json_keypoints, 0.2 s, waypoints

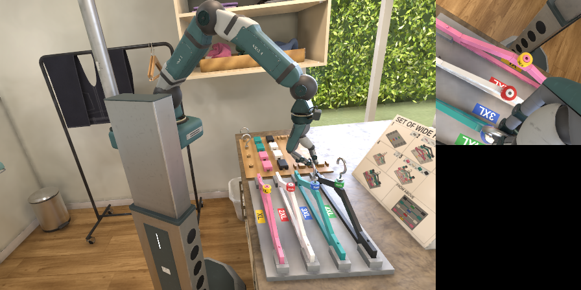R 54 -555 221, 15 -58 -80, -20 77 -60, 0, tips 15 40 125, 21 50 126, 4 50 125. Base. Camera -671 -659 603, 78 48 -39, 48 -87 -10
{"arm": {"points": [35.9, -485.3, 316.6, 55.9, -563.1, 226.8, 51.9, -547.6, 214.8], "thumb": [14.9, 39.5, 124.6], "index": [21.4, 50.2, 125.6], "middle": [4.0, 49.8, 125.2]}, "base": [0.0, 0.0, 0.000]}

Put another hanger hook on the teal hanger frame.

{"arm": {"points": [36.5, -485.7, 312.4, 56.4, -563.5, 222.6, 52.5, -548.0, 210.6], "thumb": [15.0, 42.6, 123.8], "index": [21.0, 46.7, 124.8], "middle": [4.0, 49.6, 124.8]}}
